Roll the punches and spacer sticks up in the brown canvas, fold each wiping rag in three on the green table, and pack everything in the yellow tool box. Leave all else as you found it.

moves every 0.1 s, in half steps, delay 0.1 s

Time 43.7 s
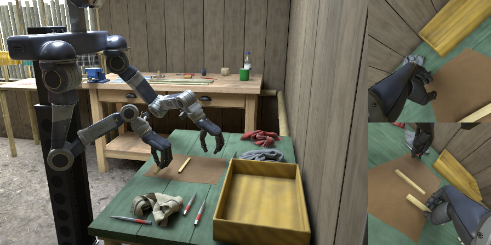C518 R474636541500600500597500477007t515533624i521556626m504556625r487553621l473553609e381621528 L525633564500600500408499540027t515474624i521432625m505432625r488432622l473430609e466604641

R548502570r501500500 L568496520499502498500
R535508555502496499500 L564498519499502498500
R522516537 L558502518500502497500
R509522519m500496498r500501500 L543508513500502497500
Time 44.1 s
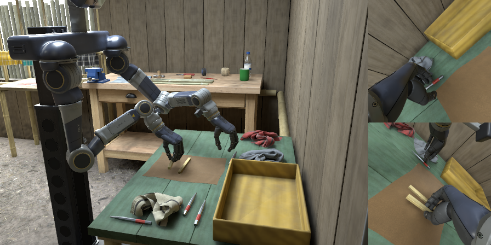C518 R485638557500600500598500481007t515533624i521555626m504556625r488553621l473553609e400620524 L542633569499600500409499542027t515474624i521432625m505432625r488432622l473430609e472598641

R501524504 L528516508500502500500
R496524498 L514518504
R497520497 L504514502
R499512498 L497510500
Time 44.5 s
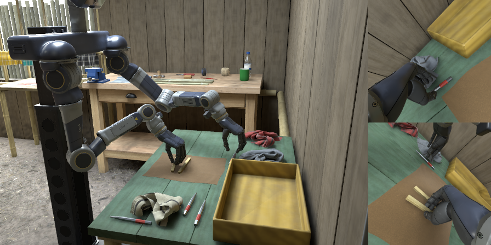C518 R486642558500600500598500481007t514533624i521555626m504556626r488554621l473553609e398621524 L547636570499600501410499543027t515474624i521432625m505432625r488432622l473430609e473597640

Rt502515496r500502501
hold
hold
L500500500t500498500m500501500r500501500l500501500
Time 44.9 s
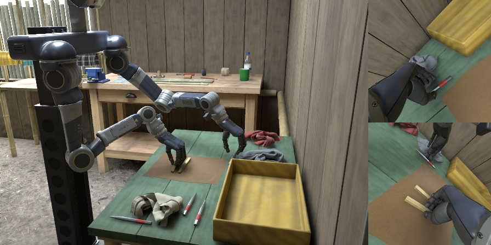C518 R486644558500600500598500481007t514533625i521555626m504556625r488554620l473553609e397621524 L547637570499600500410499543027t515474624i521432625m505432625r488432622l473430609e473597640

L500502500t500493499i500502500m500502500
R499502498500504500500t502515495i499491497m500495497r499502501 L497504500t500498500i501500500m500501500
R499500498500506500500 L497508500t500494498i500503499m500502499r500501500
R499500498500508500500 L497512500t500503500i500501500m499500500e500498503
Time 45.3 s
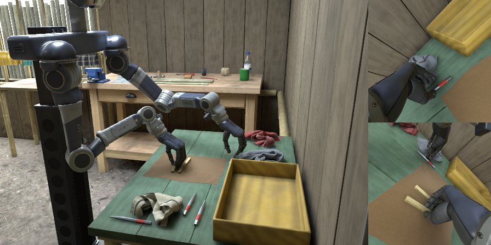C518 R486644558500600500598500480007t515534625i521556626m504556625r488554620l473553609e398621524 L547638570499600501410499543021t515470624i521433625m505433625r488432622l473431609e473598640

R499500498500510500500 L497516500500498500500
R499498498503510500500 L498516501
R499498498502510499500 L497516500t500502501
R500500500500510500500 L499514498
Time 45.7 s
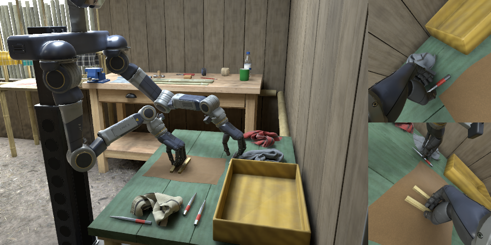C518 R486644558500600501596500473007t515534625i521556626m504556625r487555621l473553609e399620524 L547642570499600500409499542023t515472624i521434625m504434625r488433622l473431609e472598640

R500500500500508500500 L499510498500498497500
L497506500
L497502500500500500500
hold
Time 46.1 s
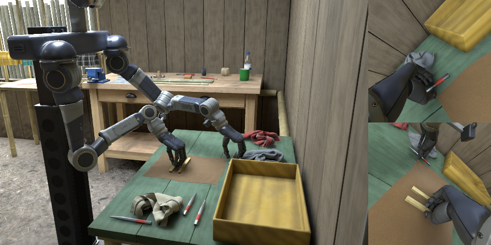C518 R486644558500600500595500468007t515534625i521556626m504556625r487556621l473553609e400620524 L547644570500600500409500541024t515473624i521434625m504434625r488433622l473431609e471599640

hold
hold
Rt501507498i499495498m500497499 Lt500495500i500504500m500505500r500506500l500505500
Rt500501500i500499500m500500501
Rt500499500i500502500m500502500r500502500l500502500 Lt500495500i500504500m500505500r500506500l500505500
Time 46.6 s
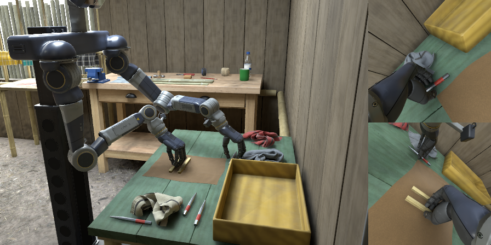C518 R486644558500600500595500468009t515533625i521556626m504556625r487556621l473553609e400620524 L547644570500600501409500541017t515470625i521437625m504437625r488438622l472434609e471599640

Rt500498500i500503500m500503500r500503500l500503500 Lt500495500i500504500m500505500r500506500l500505500
Rt500497500i500504500m500504500r500505500l500505500 Lt500495500i500504500m500505500r500506500l500505500
Rt500496500i500507500m500505500r500506500l500507500 Lt500495500i500504500m500505500r500506500l500506500
Rt501499500i500505500r500505500l500507500 Lt500495500i500505500r500506499l500506500
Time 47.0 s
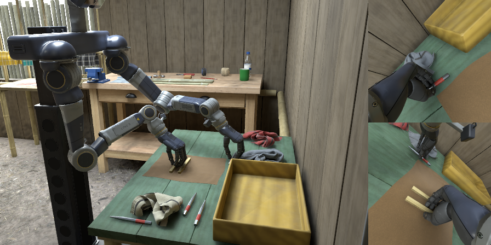C518 R486644558500600500595500468015t514530625i521560626m504560625r487559621l473557609e400620524 L547644570500600501409500541009t515465625i521441625m504442626r488444622l472440609e471599640

Rl500507500 Lt500496498i500501499m501501499r500502499
Rl500505500 Lt500491496i500503498m501502498r500502499
L497500500t501485494i500505497m501503498
Li500507498m500504498r500501500
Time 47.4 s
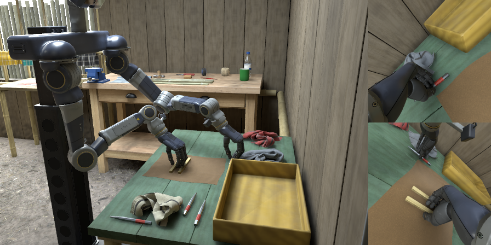C518 R486644558500600500595500468019t515530625i521564626m504563625r487563621l473565609e400620524 L547644570500600501409500541007t516464624i521441625m504443625r487447621l472445609e471599640

Ri500499499l500501500
hold
Lt500488496r500502499
hold
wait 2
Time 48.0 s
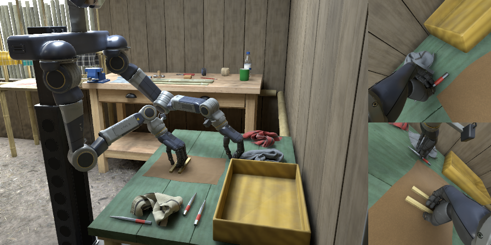C518 R486644558500600500595500468018t515530625i521563625m504563625r487563621l473566609e400620524 L547644570500600501409500541006t516463624i521441625m504443625r487447621l472445609e471599640

hold
Rt500497499i500504500m500503500r500503500l500503500
R497494500 L497496500
R497482500m500503500 L497492500
R499470498t500499500 L497486500i499508497r501501500
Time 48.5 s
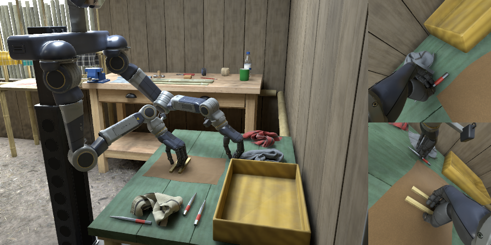C518 R486643558500600500595500468023t515528624i521566625m504566625r487566621l473568609e400620524 L547644570500600501409500541004t516462624i521441625m504443625r487447621l472445609e471599640

R501460492 L496484501t500495499i499505498m500502500l500501500
R503458482 L496482501t500501501i500499501m500500501
R504464462 L497478500t501500500i500500501
R507476444500498500500 L494480500t500503502i500499501m500501501r500501500l500502500
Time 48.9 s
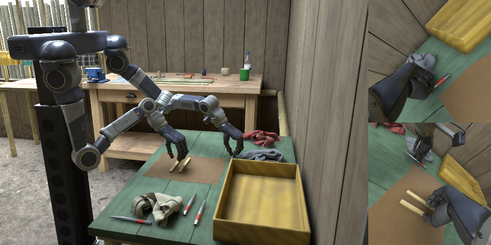C518 R487635555500600500595500468025t515527624i521567625m504566625r487566621l473569609e403620524 L547641570500600501409500541000t515457622i521444625m504446625r488448621l472445609e472598640

R504488456 L494486500t500501502i500503501m500504501
Li500504500
Lt500498501i500505500m500503500
Lt500495499i500504499m500502499
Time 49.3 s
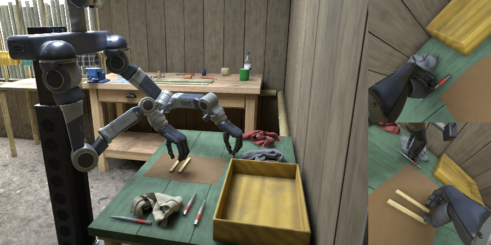C518 R488633548500600501595500469025t515527624i521567625m504566625r487566621l473569609e402620523 L546638570500600501409500541000t515458624i521446626m504449626r488449621l472447609e472598641

Lt501489496i500506497m500503498
Li499506497
Lt501496499i499503499m500501500
R499498498 Lm500501500
R499498493 Li500504499
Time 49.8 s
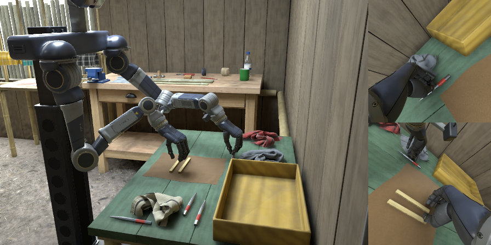C518 R488633548500600500595500469025t515527624i521567625m504566625r487566621l473569609e402620523 L546638570500600501409500541000t515457624i521447626m504449625r488449621l472447609e472598641

R501496480
R506492458 L497496500t501497499i500503499
R510488435 L497494500500498500500
R511484419 L500492500
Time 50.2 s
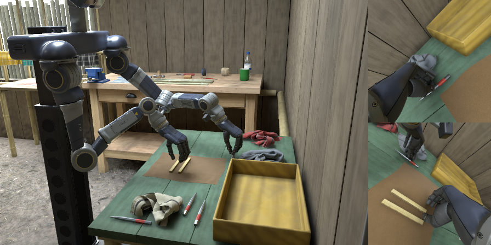C518 R489632544500600500595500469025t515527624i521567625m504566625r487566621l473569609e401620523 L546638570500600501409500541000t515457625i521447626m504450625r488449621l472447609e472598641

R512484410 L500490500500498500500
R514484406 L500490500500496500500t501496499
R515484407 L499488498499494498500
R515484407 L499486498499494498500
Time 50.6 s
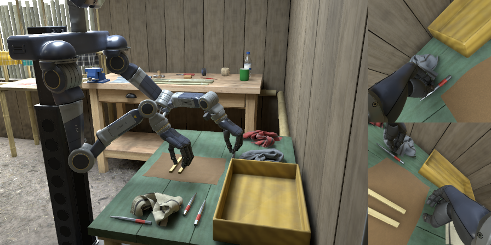C518 R492629525500600501595500469025t515527624i521567625m504566625r487566621l473569609e402620521 L547637571500600501408499539000t515457625i521447626m504450625r488449621l472447609e472597640

R515484407 L500486500500496500500
R512486407 L500486500500496500500t500497498
R512492407 L500488500500496500500
R512496407 L500490500500496500500
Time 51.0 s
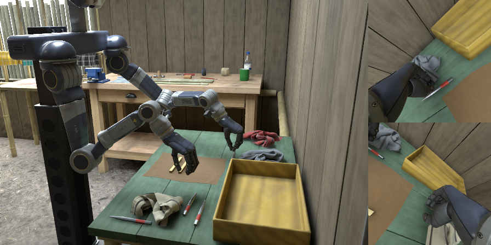C518 R495626502500600501595500469025t515527624i521567625m504566625r487566621l473569609e407618516 L547634570500600500407500535000t515457624i521447626m504450625r488449621l472447609e473597640

R510500411 L498492501t501495499i500503499
R508502424 Lt501495499
R505502442 L498496501
R502500469 L497496500500498500500
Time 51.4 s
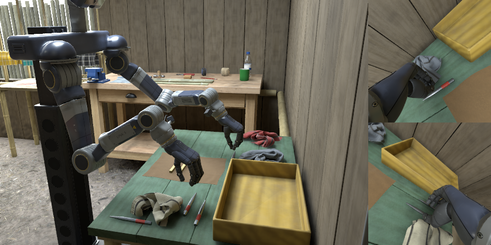C518 R498626484500600501595500469025t515527624i521567625m504566625r487566621l473569609e411616511 L547633570500600500406500534000t515457624i521447626m504450625r488449621l472447609e473597640

R501500489
hold
hold
Lt501496499
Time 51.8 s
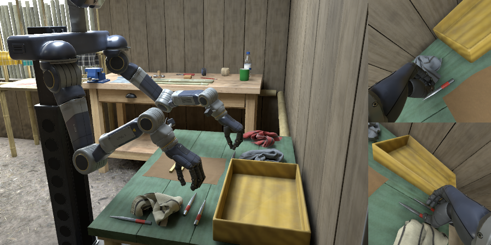C518 R498626481500600501595500469025t515527624i521567625m504566625r487566621l473569609e412616510 L547632570500600500406500533000t515457624i521447626m504450625r488449621l472447609e473597639

R498498501
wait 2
Lt501498499i499500500
Lt500509502i501488503m501505495r500503498
Lt500526503i500470503m502513477r502513485l505507494
Lt498545501i497460501m502510459r503517464l510517477
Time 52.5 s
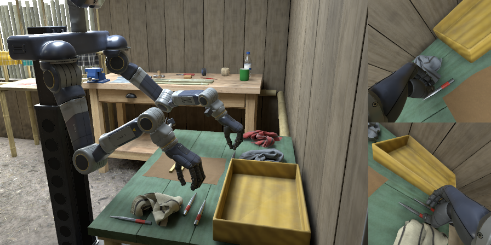C518 R498626481500600500595500469025t515527624i521567625m504566625r487566621l473569609e412616510 L547632570500600500406500533000t515461625i521440628m504453622r488451620l472448609e473597639

Lt500544498i495465497m501500458r502509455l508515460
Lt501531496i495475495r500498466l501505460
Lt501515496i496487496m500496490r499495484l499498477
Li498494498m500499497l499497492
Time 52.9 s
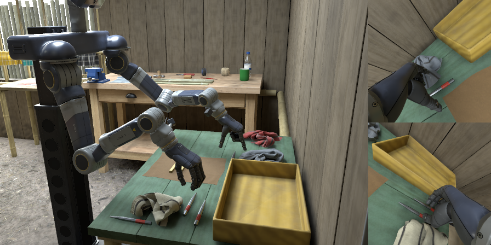C518 R498626481500600500595500469025t515527624i521567625m504566625r487566621l473569609e412616510 L547632570500600500406500533066t515508624i517398625m506457576r491462571l479463566e473597639

Lr500500498l500500498
Lt500501500r500500498l500500498
Rt500496501i500505502m500496498
Rt499484503i498518503m501484486r501489493l501495499 Lr500499499l500500499
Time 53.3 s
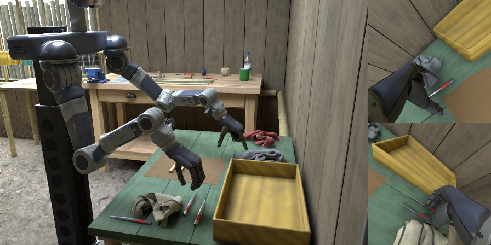C518 R498626481500600500595500469025t515527624i521567625m504566625r487566621l473569609e412616510 L547632570500600500406500533072t515513623i515395624m506457574r490462568l479462562e473597639

Rt500472501i496531500m501479469r502477476l505478488 Ll500499499
Rt501469499i495531497m502482460r502474457l507469468 Lr500499499
Rt501476496i496521496m501494466r502487458l505477458 Ll500499499
Rm501500482r501497471l501492468 Lr500499499
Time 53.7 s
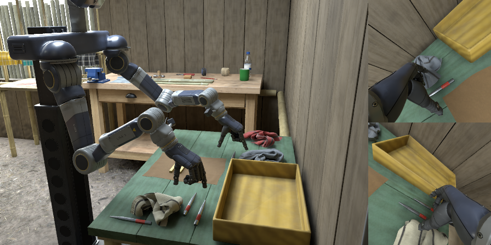C518 R498626481500600500595500469065t515493625i516603625m506543583r490539580l479538579e412616510 L547632570500600500406500533071t515512623i515395624m506457574r490461567l479461560e473597639

Rm500500492l499502484
Rr500500495l500501495
Rt500507501i500496501l500501495 Lt500496501i500504501
Rt500515501i500489501 Lt500488501i500511501
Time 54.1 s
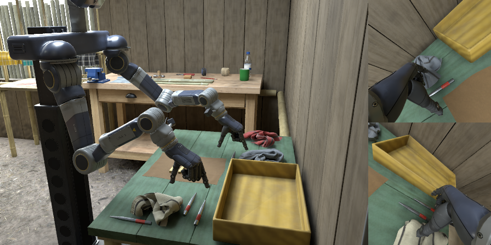C518 R498626481500600500595500469071t515489623i515605624m506543575r490540567l478539563e412616510 L547632570500600500406500533071t515512623i515395624m506457574r490460566l479461560e473597639

Rt500516497i500488501 L498500501i500512501
Rt500513492i500487495 Lt500489499i500513495
Rt501513484i500487488 Lt500490494i500513487
Rt501510486i501487483 L498498501t500487487i501513483
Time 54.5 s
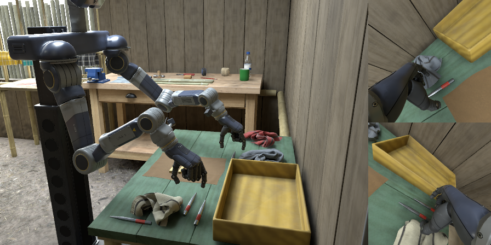C518 R498626481500600500595500469039t516510616i515585620m506543575r490540567l478539559e412616510 L547632570500600500406500533045t515496623i515415620m506457574r490460566l479461560e473597639

Rt501512490i501489487 Lt501488484i501511488
Rt500511496i501490494 Lt501490488i501510495
Rt500506499i501490499 Lt501488494i501510499
Rt501507500i501495500 Lt501490498i501506500
